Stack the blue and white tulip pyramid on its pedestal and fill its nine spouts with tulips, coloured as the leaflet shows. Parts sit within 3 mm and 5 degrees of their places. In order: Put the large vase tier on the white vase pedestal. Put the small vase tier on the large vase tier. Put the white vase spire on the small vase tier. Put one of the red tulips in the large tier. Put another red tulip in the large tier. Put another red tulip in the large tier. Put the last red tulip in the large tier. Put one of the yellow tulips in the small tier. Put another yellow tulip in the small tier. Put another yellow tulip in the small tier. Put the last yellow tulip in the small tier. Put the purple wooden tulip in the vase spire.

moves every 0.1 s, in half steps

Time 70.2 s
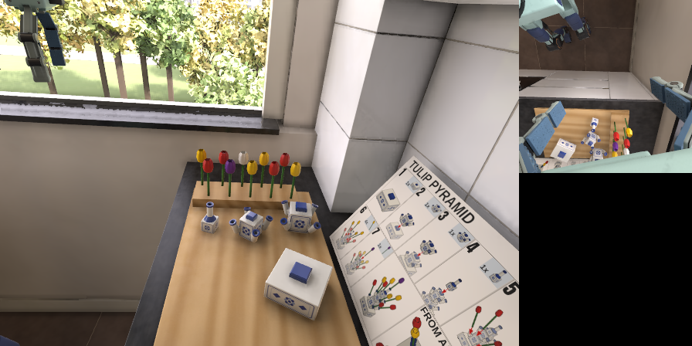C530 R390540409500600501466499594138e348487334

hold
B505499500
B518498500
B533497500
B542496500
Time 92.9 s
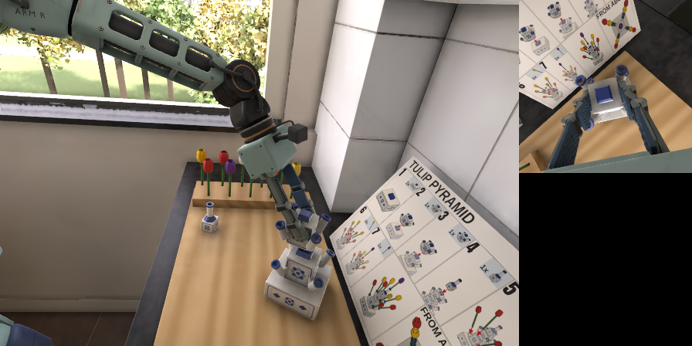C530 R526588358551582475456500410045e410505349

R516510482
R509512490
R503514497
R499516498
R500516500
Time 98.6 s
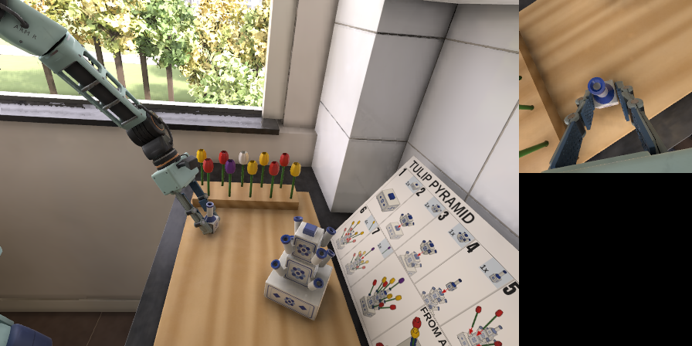C530 R473627400554582484471501404036e391505371

hold
hold
hold
hold
R500492500
R500482500
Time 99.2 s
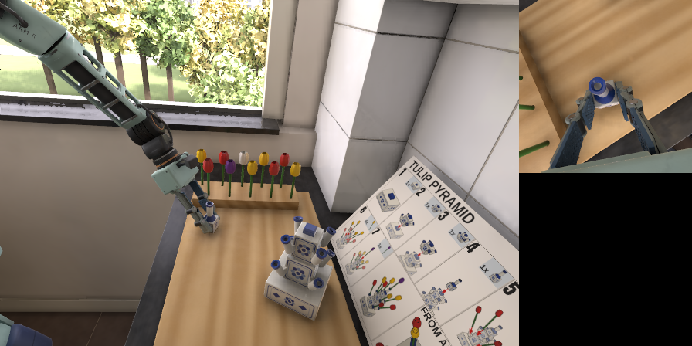C530 R473626400554582484471501404035e391505370

R505466496
R511450491
R526444478500504500500
R540444466500506500500
R553444456500506500500
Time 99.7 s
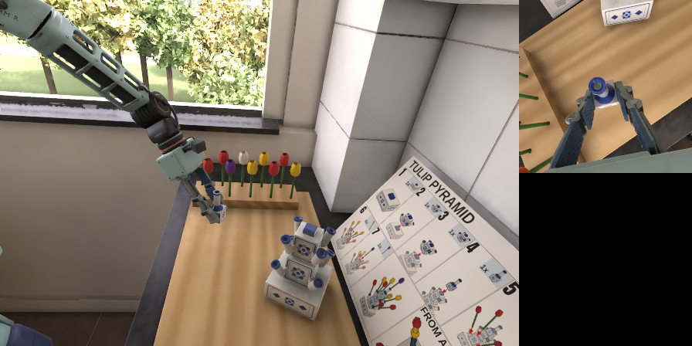C530 R480612395554582483468501405035e391500362

R561444449500506500500
R566444444499506498500
R566444444499508498500
R565444447500508500500
R564442445500506500500
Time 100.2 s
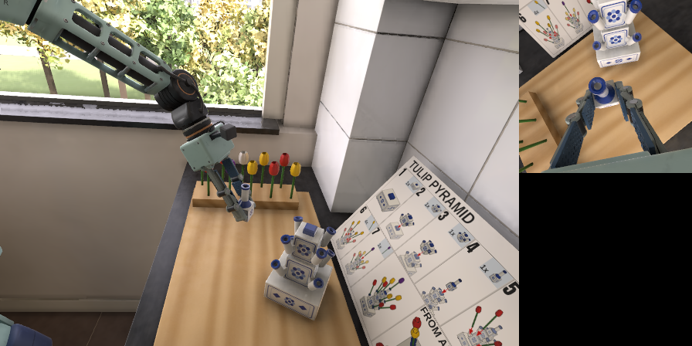C530 R497597380552583479462501407035e395498353

R564444445499506498500
R563444448499506498500
R563446448500506500500
R561450449502506499500
R551456455501506497500
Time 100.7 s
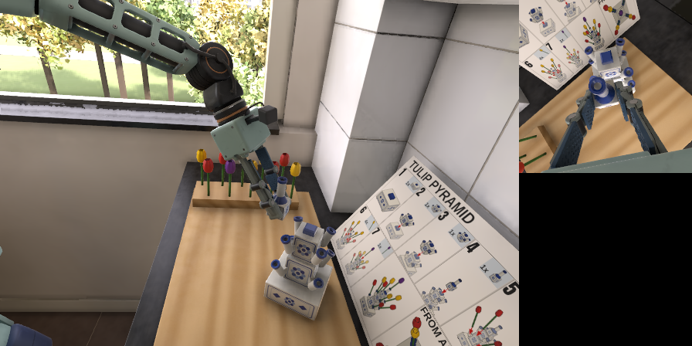C530 R513584367551583477458501409035e401499347

R540464466499504498500
R528474478499504498500
R518486486
R508494494
hold
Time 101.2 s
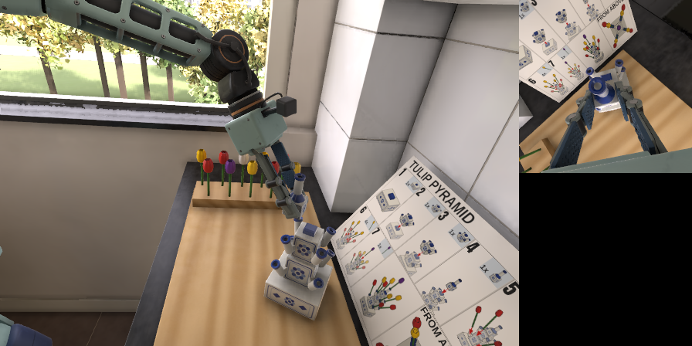C530 R520578361551582476455502411035e405500346

hold
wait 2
R502500499
R507502495
R513504490
R518506486498500501500
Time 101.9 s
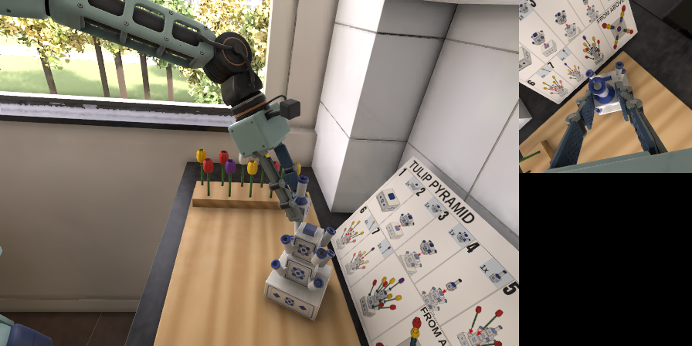C530 R521579360551582476455501411035e406501346

R522508484
R522508484
R520508485500498500500
R518508486
R511514491
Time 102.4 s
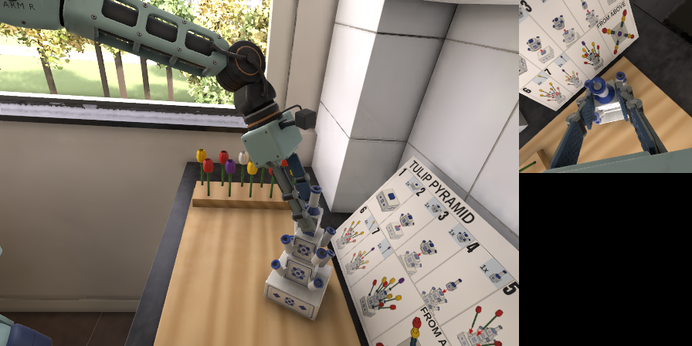C530 R527581356551583475456500410035e410504345

R505516496
R502516499
R500516500
R500512500
R498506501
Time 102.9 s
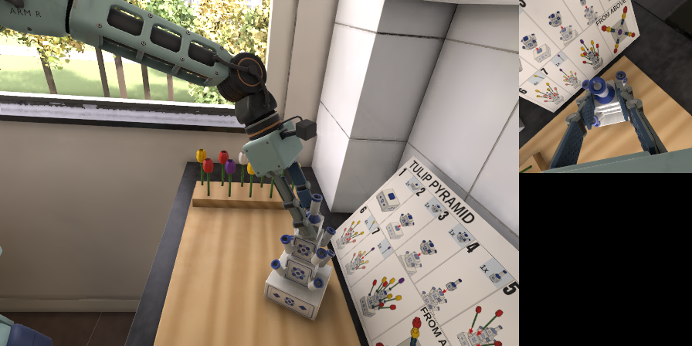C530 R527585356551582475456501410035e411505345

R498506501
hold
hold
R500500500500500500500
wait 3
R500500500500500500516
hold
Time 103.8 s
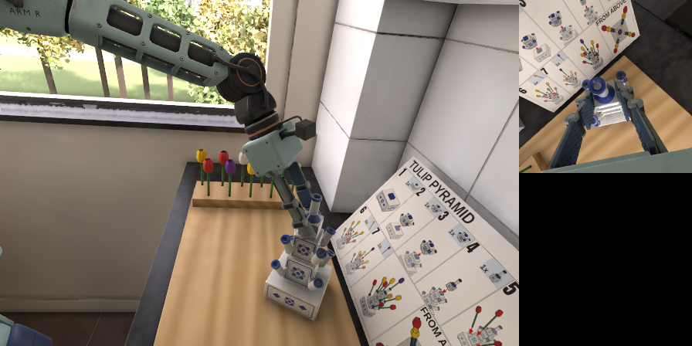C530 R527585356551582475456501410038e411505345

hold
hold
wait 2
R496494502
R492484506
R481466512500498500500
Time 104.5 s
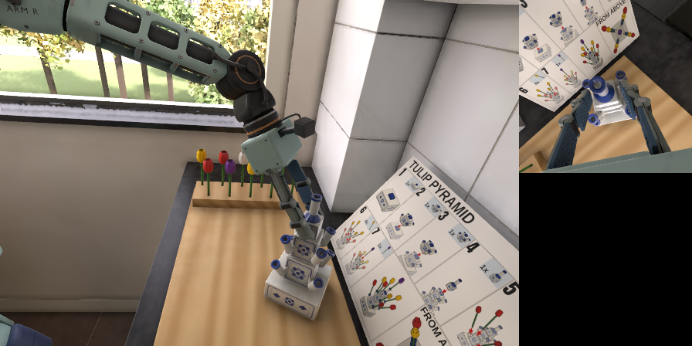C530 R526583356551582475456501410052e410504345

R470454521500494500500
R459458537499488498500
R450472551498480496497
R444488569500472496500
R442500579500466496500
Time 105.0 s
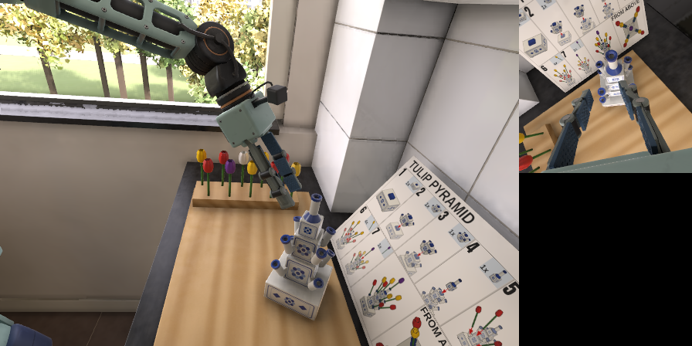C530 R517574366556581482467501406049e398496343

R450510588500464494500
R465516593500464494497
R480524597500462494500
R491530597501462493500
R499538600501462493500
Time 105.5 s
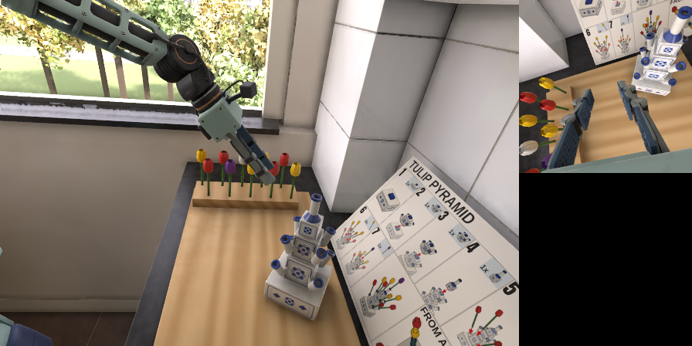C530 R506579393564576504505502400046e393494345

R503540601501462493500
R505542600501462493500
R506542597501464493500
R505538585500468494500
R503532568500474496500
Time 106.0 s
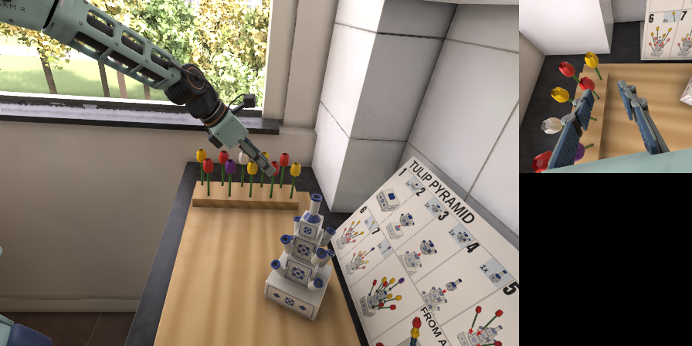C530 R507590419564572525537500407046e402501351

R502520547503482497500
R503514527501488497500
R501506513
hold
hold
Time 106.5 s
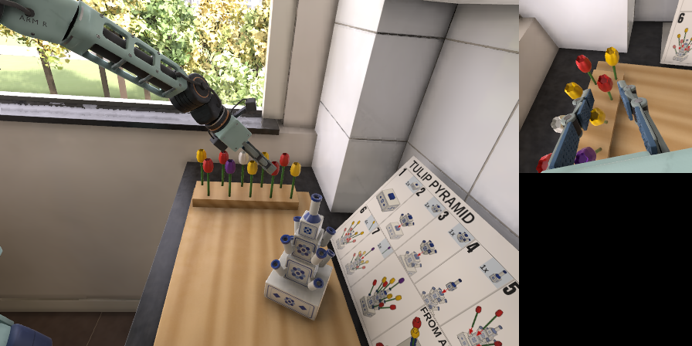C530 R508593426563571532546499411046e405503353

hold
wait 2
R505504502
R512510504502500499500
R521518509
R524524512
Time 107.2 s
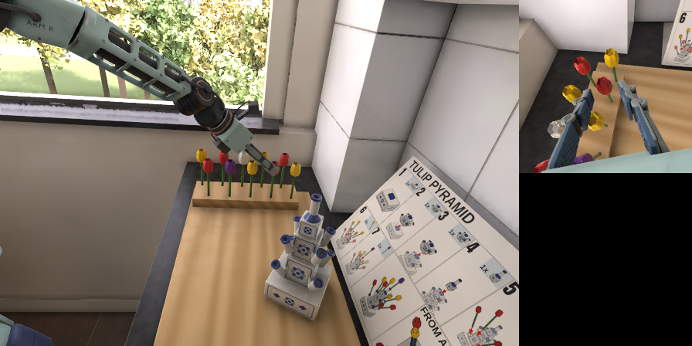C530 R510596427563571532546500411046e407505354

R525526513
R522524512
R516518508
R509510505
R503504503
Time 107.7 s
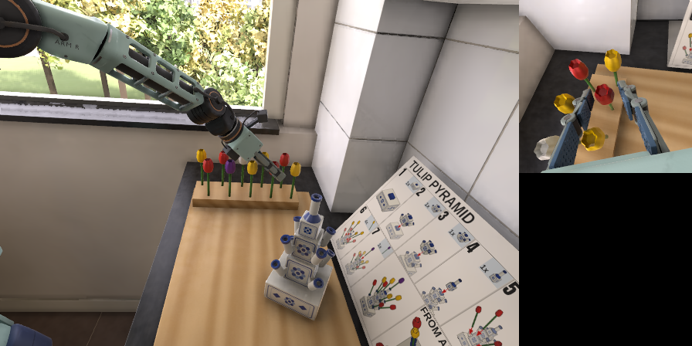C530 R515601430563571532546500411046e412510357

hold
R500500500
R500500500500500500472
hold
hold
hold
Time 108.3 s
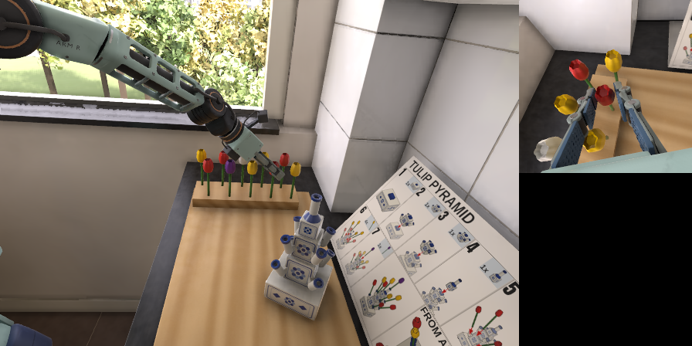C530 R515601430563571532546500411027e412510357

hold
hold
hold
hold
R500492500
R500480500
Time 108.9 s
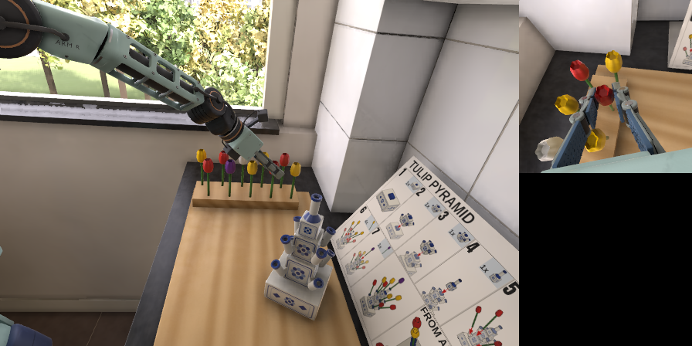C530 R515600430563571532546500411026e412510357

R502460499
R502446495
R500442485496498500500
R501448467490498498500
R504458446482498494500e475476482
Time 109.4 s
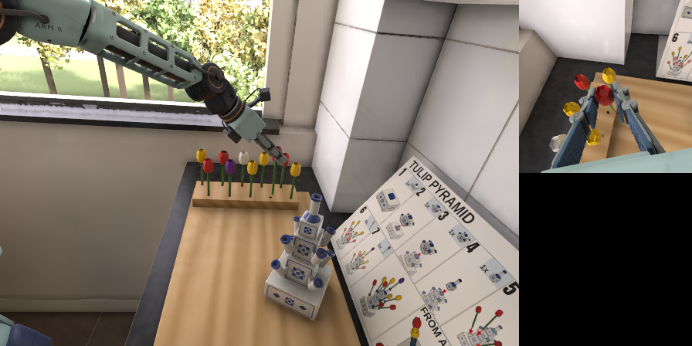C530 R516586425564571529547495412026e411506351

R504470427475498493500
R503478414470496491500
R507480402466496490500
R506482400466496490500
R504484405468498492500
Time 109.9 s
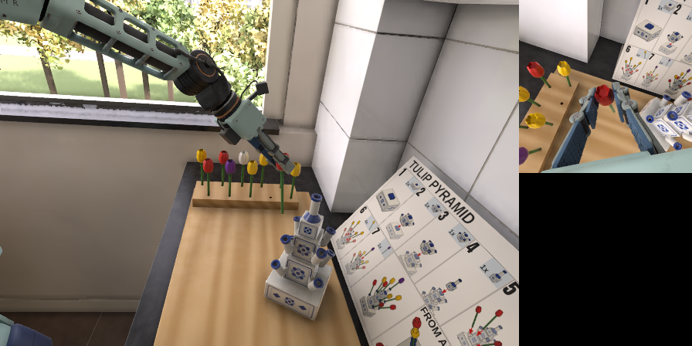C530 R517581400569571511548466419026e403499345

R504488420474498494500
R503490436478498494500
R503494455485498495500
R501496476490500498500
R502498488
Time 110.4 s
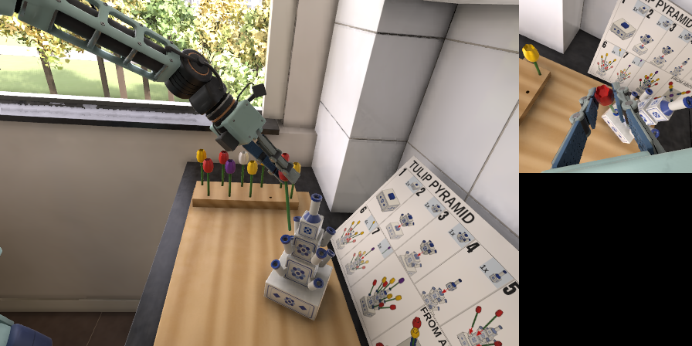C530 R518579387572569501547452426026e399497343

hold
hold
hold
R499502498
R500504496498500501500
R503508492
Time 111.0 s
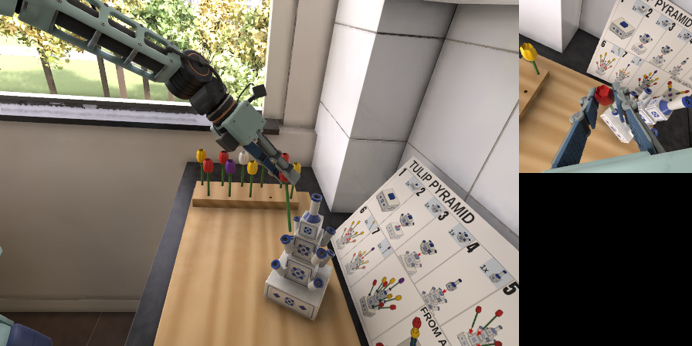C530 R518579386572569501547452426026e399497343

R504512490498502501500
R504516488498502501500
R504520488
R504522488
R505524487
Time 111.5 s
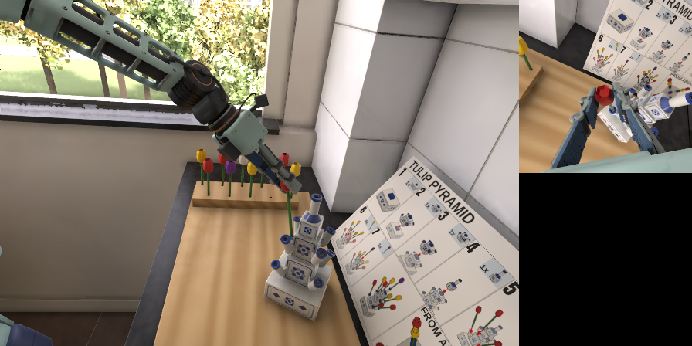C530 R519584383572570499547451427026e400497343

R504522488
R502522488
R501516491
R503508497
R501506497
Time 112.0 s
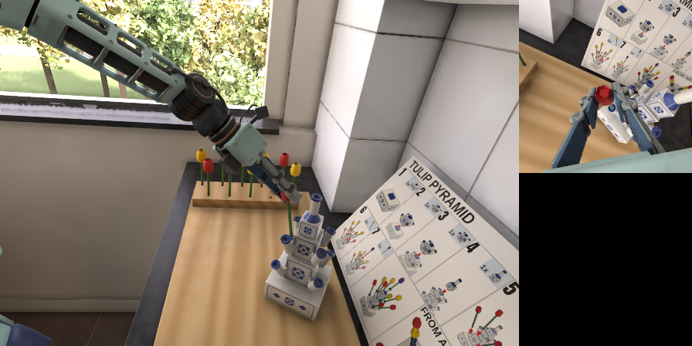C530 R520588381572569499547451427026e402498344

hold
hold
R502500499
hold
R500500500500500500500
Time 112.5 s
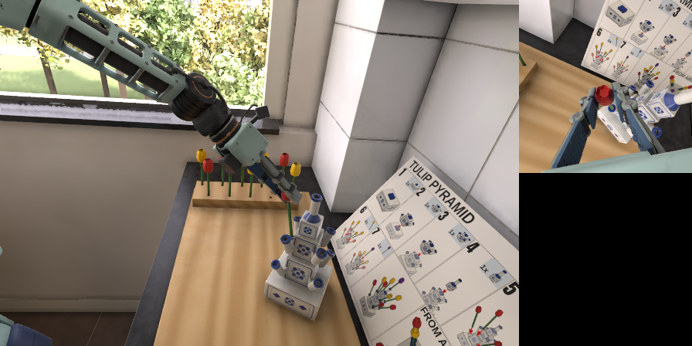C530 R520588381572570499547451427026e402498344

hold
R500500500500500500518
hold
hold
hold
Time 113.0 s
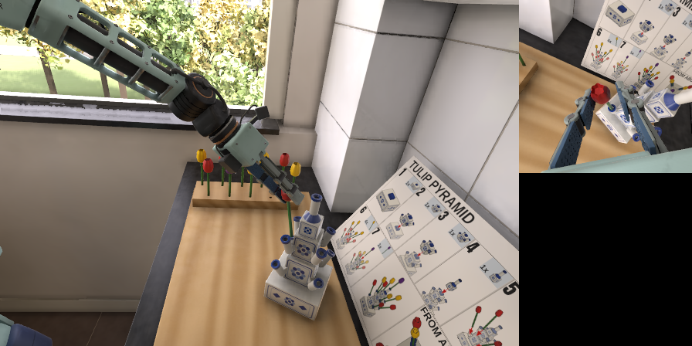C530 R520588381572570499547451427039e402498344

hold
hold
R496496500
R489488500
R479472507
R475462517503502501500
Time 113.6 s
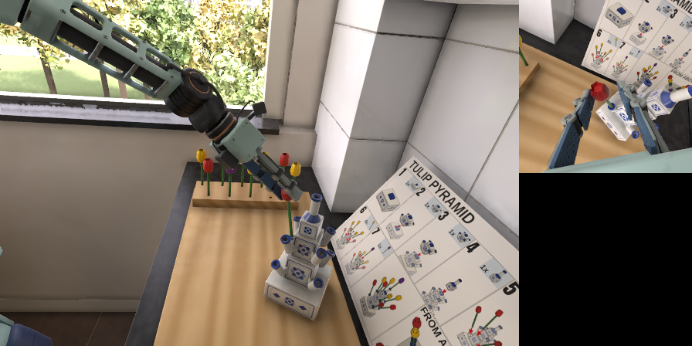C530 R517585381572569500547451427044e399497343

R478458535507504501500
R489460552511506500500
R501470571517510499500
R509480585522512500500
R512494590523512499500
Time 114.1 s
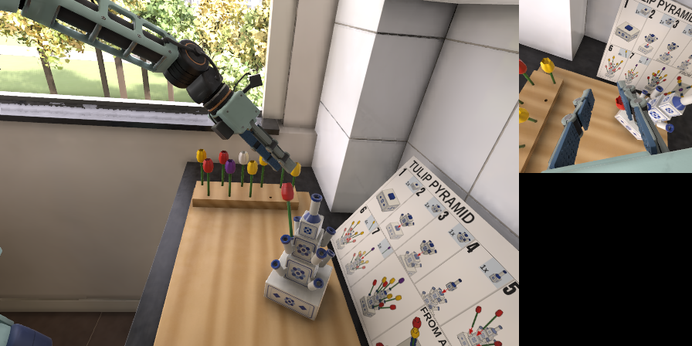C530 R515576397572570503541461418044e399497346

R510506591523512499500
R505520591525512498500
R503532590525512498500
R499540587525510498500
R498546588525512498500
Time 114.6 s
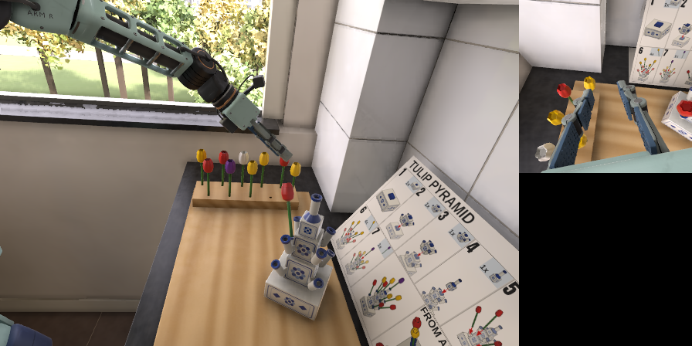C530 R516582422573568511531481407044e405505358

R497550586523512499500
R497552581523510497500
R497544564519508499500
R497532545514506498500
R498516520508504499500
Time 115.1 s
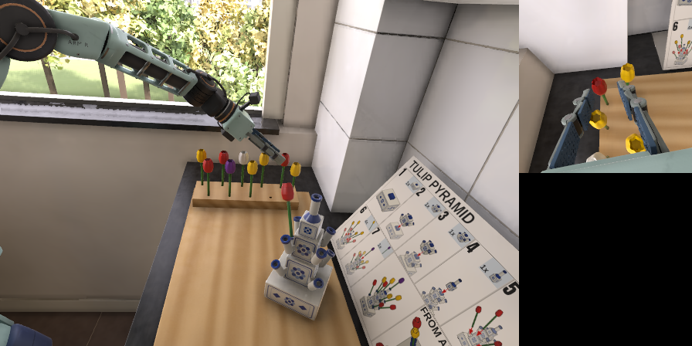C530 R516594441575565516522499402044e407515372

R499506507
hold
hold
R506504504
R512508508
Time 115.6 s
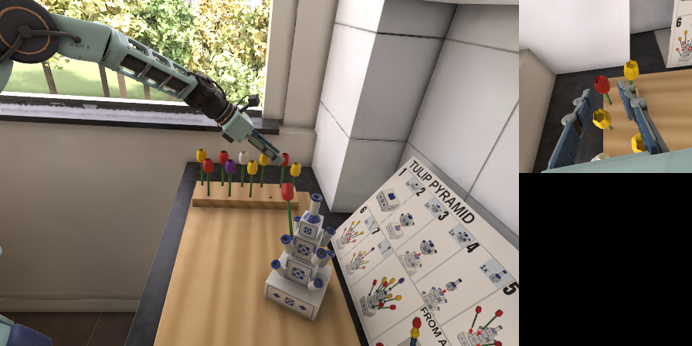C530 R516595442575564516521500402044e407516373

R521516509
R527520508
R527522508
R525520507
R517514504
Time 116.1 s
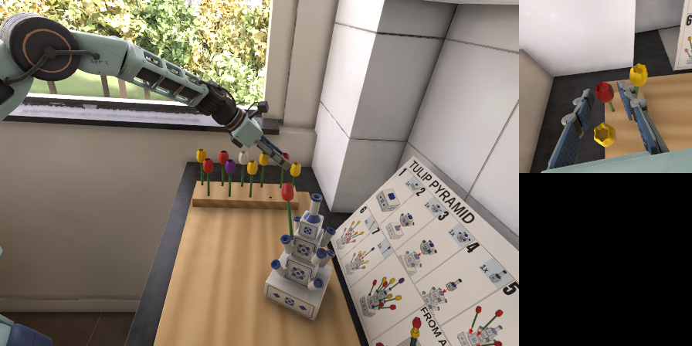C530 R522600444575564516521500402044e412523375

R510510502
R504504500
hold
hold
R500498500500500500474
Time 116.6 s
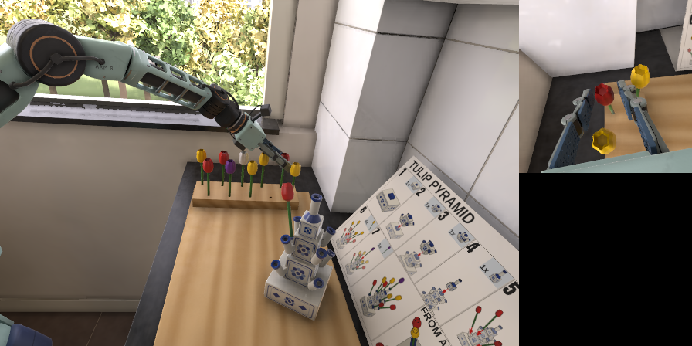C530 R524601444575564516521500402044e413524375

hold
hold
hold
hold
hold
